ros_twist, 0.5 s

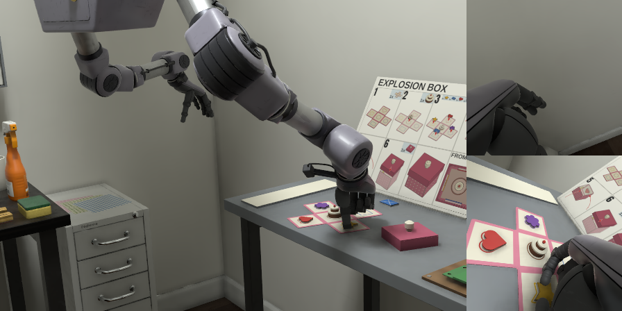R 280 -456 0, 0 0 -100, 86 51 0, 8, tips 15 28 108, 22 58 108, 5 44 67, -12 41 60, -27 38 54. L 593 425 107, 0 0 -100, -100 0 0, 96, tips 15 12 123, 26 -105 124, 5 -106 125, -16 -106 122, -40 -102 103. Base. Camera -744 -1241 478, 65 72 -24, 73 -68 -5

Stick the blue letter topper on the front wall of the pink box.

right_twist: {linear: {x: 0.036, y: 0.004, z: 0.072}, angular: {x: 0.00, y: 0.00, z: -0.45}}
right_gripper: {position: 0.022}
right_thumb: {thumb_x: 0.000, thumb_y: -0.018, thumb_z: 0.002}
right_index: {index_x: 0.003, index_y: 0.025, index_z: 0.002}
right_middle: {middle_x: 0.000, middle_y: 0.000, middle_z: 0.009}
right_ring: {ring_x: 0.000, ring_y: -0.002, ring_z: 0.008}
right_little: {little_x: 0.000, little_y: -0.002, little_z: 0.007}
left_twist: {linear: {x: 0.000, y: 0.000, z: 0.000}, angular: {x: 0.00, y: 0.00, z: 0.00}}
left_gripper: {position: 0.096}
left_thumb: {thumb_x: 0.000, thumb_y: 0.000, thumb_z: 0.000}
left_index: {index_x: 0.000, index_y: 0.000, index_z: 0.000}
left_middle: {middle_x: 0.000, middle_y: 0.000, middle_z: 0.000}
left_ring: {ring_x: 0.000, ring_y: 0.000, ring_z: 0.000}
left_little: {little_x: 0.000, little_y: 0.000, little_z: 0.000}
cmd_vel: {linear: {x: 0.000, y: 0.000}, angular: {z: 0.000}}
